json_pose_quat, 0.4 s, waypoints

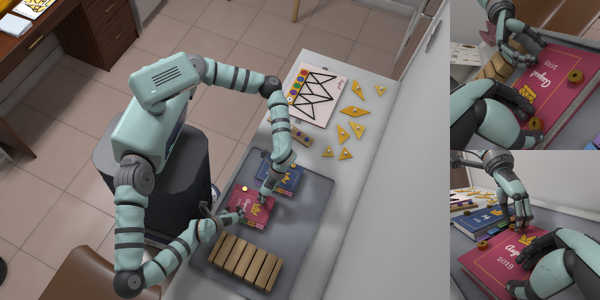R 373 -125 48, -15 69 -71, 97 22 1, 23, tips 13 22 104, 20 57 105, 5 57 105. L 470 -37 49, 0 2 -100, 18 98 2, 23, tips 13 -22 105, 20 -58 106, 5 -57 105. Base. Camera 547 -639 1438, -18 46 -87, 94 33 -2
{"right": {"position": [0.373, -0.125, 0.048], "rotation": [0.296, -0.573, -0.724, -0.244], "gripper": 0.023, "thumb": [0.013, 0.022, 0.104], "index": [0.020, 0.057, 0.105], "middle": [0.005, 0.057, 0.105]}, "left": {"position": [0.470, -0.037, 0.049], "rotation": [0.001, -0.091, -0.996, -0.008], "gripper": 0.023, "thumb": [0.013, -0.022, 0.105], "index": [0.020, -0.058, 0.106], "middle": [0.005, -0.057, 0.105]}, "base": [0.000, 0.000, 0.000]}

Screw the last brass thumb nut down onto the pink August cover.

{"right": {"position": [0.373, -0.126, 0.044], "rotation": [0.298, -0.575, -0.723, -0.240], "gripper": 0.025, "index": [0.019, 0.056, 0.105], "middle": [0.004, 0.062, 0.107]}, "left": {"position": [0.469, -0.038, 0.049], "rotation": [0.003, 0.324, -0.946, -0.007], "index": [0.020, -0.057, 0.106]}}
